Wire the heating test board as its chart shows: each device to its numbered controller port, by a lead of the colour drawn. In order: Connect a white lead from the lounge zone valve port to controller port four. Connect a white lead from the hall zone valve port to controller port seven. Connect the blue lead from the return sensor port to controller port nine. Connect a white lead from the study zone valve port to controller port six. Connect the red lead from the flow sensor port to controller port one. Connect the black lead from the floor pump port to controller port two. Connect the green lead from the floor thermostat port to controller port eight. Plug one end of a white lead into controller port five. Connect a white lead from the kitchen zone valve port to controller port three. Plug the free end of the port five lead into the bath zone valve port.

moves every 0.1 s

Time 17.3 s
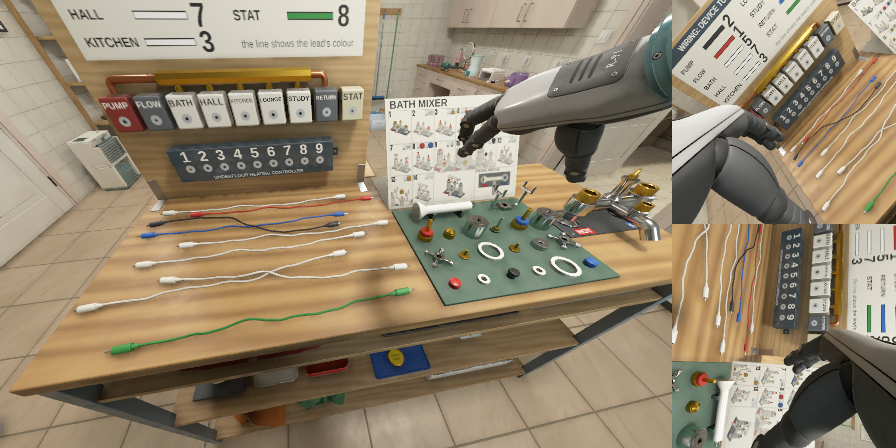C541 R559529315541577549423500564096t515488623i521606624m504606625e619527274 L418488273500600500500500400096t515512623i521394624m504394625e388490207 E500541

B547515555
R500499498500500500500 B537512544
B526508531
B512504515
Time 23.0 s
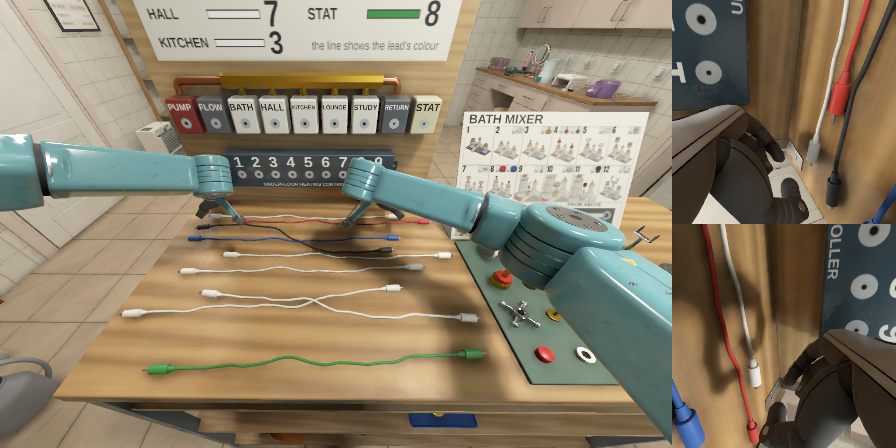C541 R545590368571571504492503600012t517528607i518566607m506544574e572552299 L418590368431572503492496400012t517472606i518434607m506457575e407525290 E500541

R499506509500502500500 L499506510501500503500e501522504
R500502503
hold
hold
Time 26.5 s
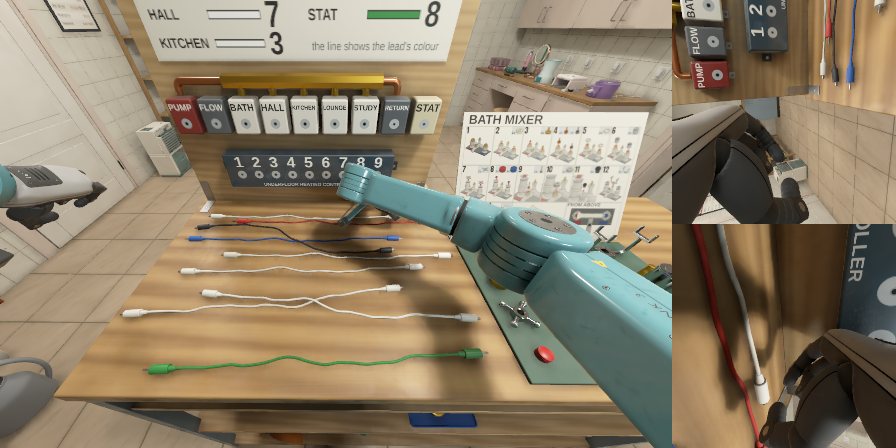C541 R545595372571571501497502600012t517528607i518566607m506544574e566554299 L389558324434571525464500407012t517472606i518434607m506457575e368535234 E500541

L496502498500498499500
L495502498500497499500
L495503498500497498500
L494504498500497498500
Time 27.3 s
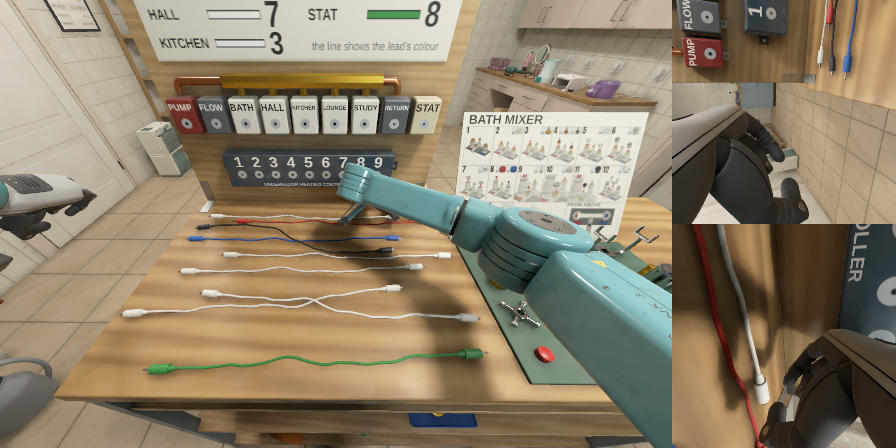C541 R545595372571571501497502600012t517528607i518566607m506544574e566554299 L384561322437575519473501404012t517472606i518434607m506457575e367538232 E500541

L495508498500496496500e500506497
L497509498499496496500e500505498
L499510499499497496500e500503499
L500510500500497496500e501501500
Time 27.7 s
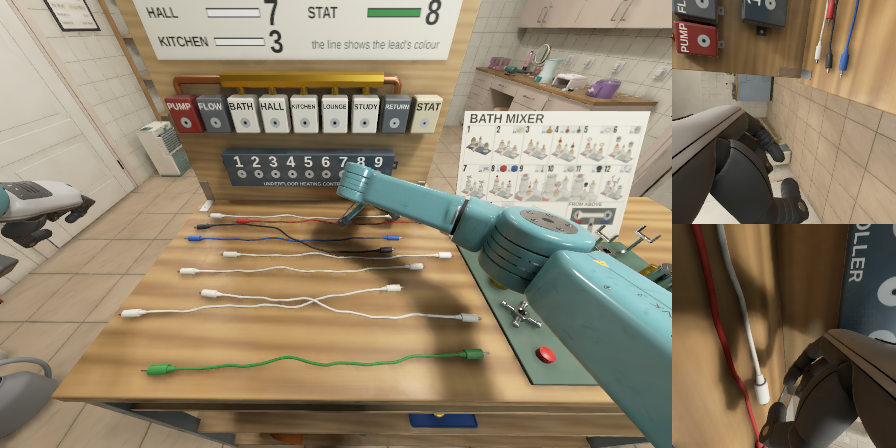C541 R545594371571571501497502600012t517528607i518566607m506544574e566553299 L383564321440578515477502403012t517472606i518434607m506457575e367539231 E500541

L501511501500497496500e501499501
L504511503499497496500e501497503
L506510504499498496500e500494505
L509510505499499496500e500492506
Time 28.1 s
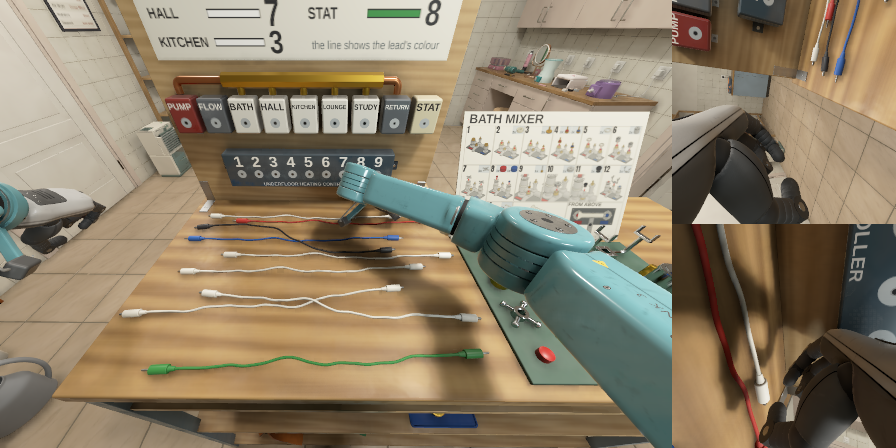C541 R545594372571571501497502600012t517528607i518566607m506544574e566554299 L385570322444582512481502402012t517472606i518434607m506457575e368539232 E500541

Re499499499 L511509506500500496500e504537516
L512509507500500496500e501499511
Re499499499 L515509510499500496500e506548522
Re499499500 L519510512499501496500e507549527
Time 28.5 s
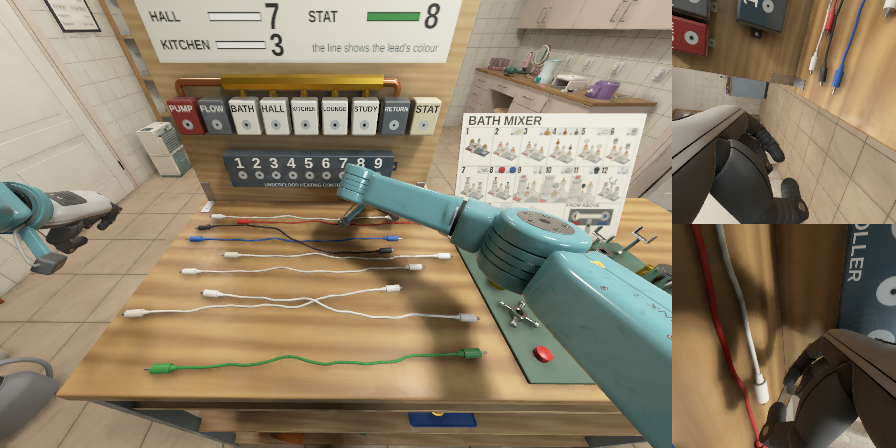C541 R545595372571571501497502600012t517528607i518566607m506544574e566554299 L390573325448584512482502402012t517472606i518434607m506457575e368538236 E500541

Re500500500 L520509512e507550527
Re500500500 L518502510500502499500e508549525
Re500500500 L516500509500502501500e508548524
Re500500500 L515499509500502501500e508546524
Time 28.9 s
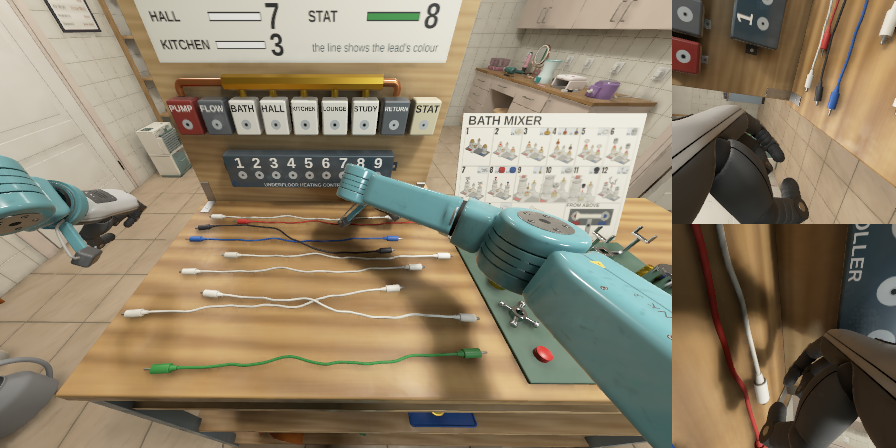C541 R545595372571571501497502600012t517528607i518566607m506544574e566554299 L397575330448585513479502402012t517472606i518434607m506457575e370537244 E500541

Re500500500 L514498509500502502500e508544523
Re500500500 L513496509500502503500e508541522
L512494508500502503500e505483515
Re501501500 L510493507500502504500e507534520
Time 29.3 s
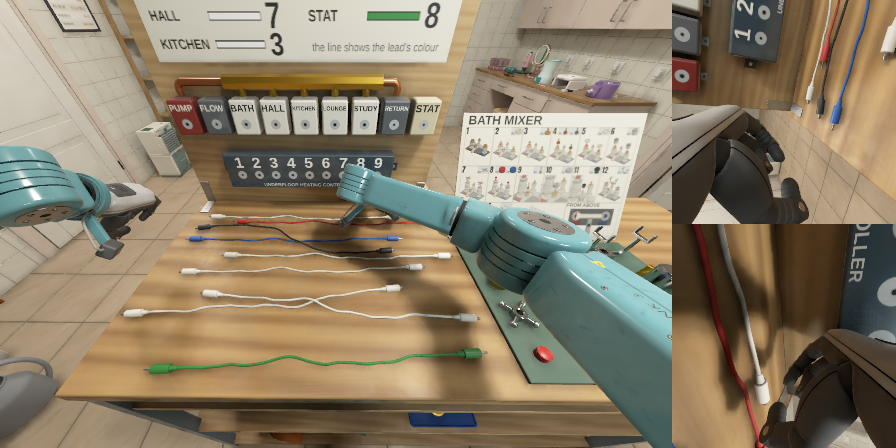C541 R545595372571571501497502600012t517528607i518566607m506544574e566554299 L402573333445582514476501403012t517472606i518434607m506457575e372534250 E500541

Re501501500 L508492507500501504500e506537518
Re500501500 L506496505500500504500e506532517
L504491506501500505500e505478509
Re499500499 L503491504501500505500e504516512
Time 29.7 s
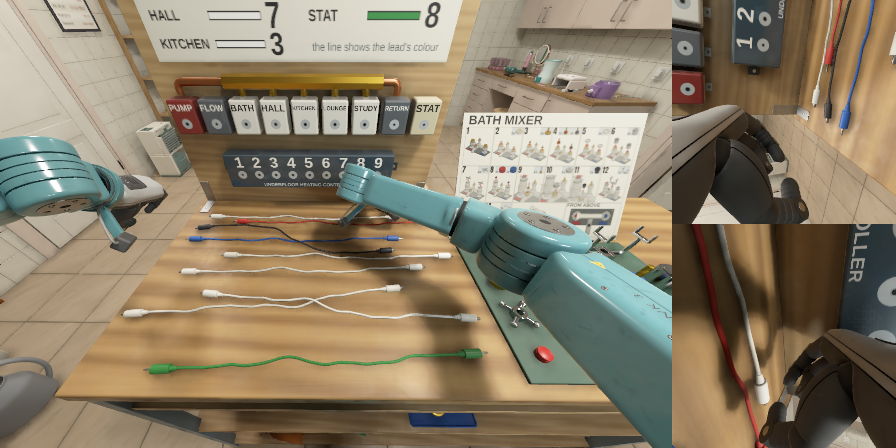C541 R545595372571571501497502600012t517528607i518566607m506544574e566554299 L404569336440578515476500403012t517472606i518434607m506457575e374533255 E500541

Re500500500 L500491503501499505500e503522510
Re500501500 L499496502500499505500e503518509
L499492504501499505500e503504506
Re501497502 L499493502501499504500e502501505
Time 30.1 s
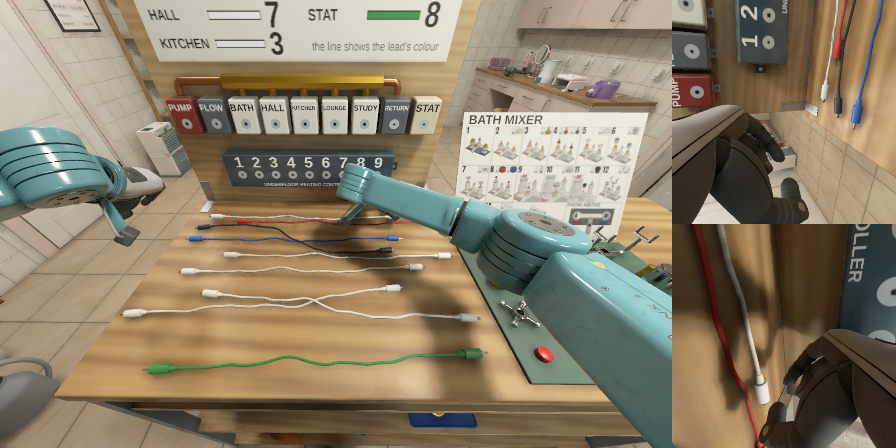C541 R544594372571571501497503600012t517528607i518566607m506544574e566554299 L404566337435574515477500403012t517472606i518434607m506457575e375534258 E500541

L499495502501499503500e502495503
L499494501501500503500
L499496500500500503500
L498498501
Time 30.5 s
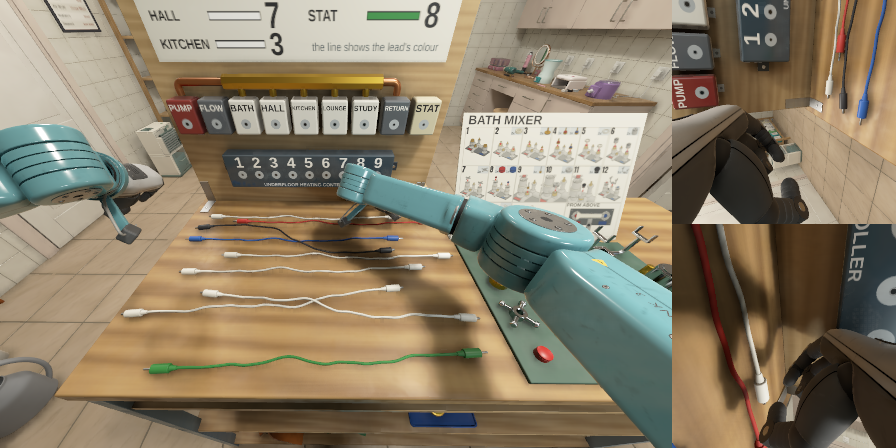C541 R545595372571571501497502600012t517528607i518566607m506544574e566553299 L403564337431571515478500403012t517472606i518434607m506457575e376533259 E500541

L499498501500499501500
hold
hold
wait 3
L501500500
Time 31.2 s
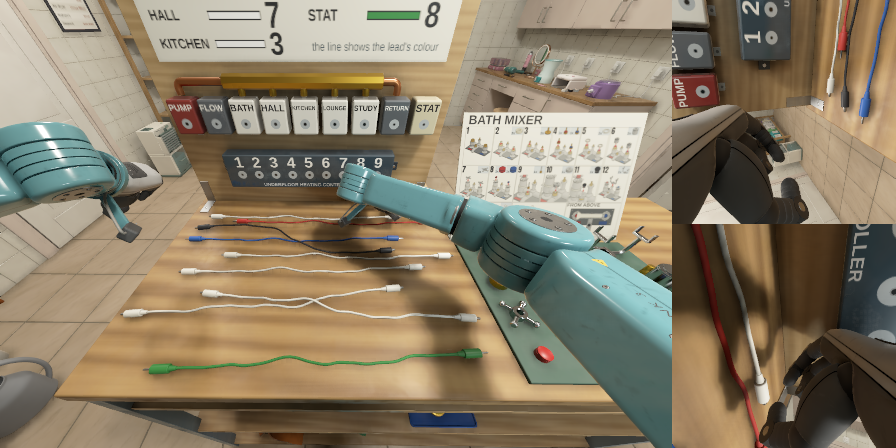C541 R545595372571571501497502600012t517528607i518566607m506544574e566553299 L403564337431571515478500402012t517472606i518434607m506457575e376533260 E500541

L502500500
hold
hold
hold
